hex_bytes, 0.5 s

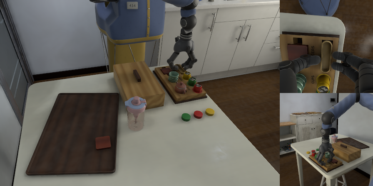R 247 597 980, 1 100 0, 95 -1 31, 28, tips 0 -26 159, 15 24 160, -15 25 160. Camera 636, 2 62 78, 100 -3 0

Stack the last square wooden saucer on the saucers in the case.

6F769856A801802746A6880077183280089C8348008A1834
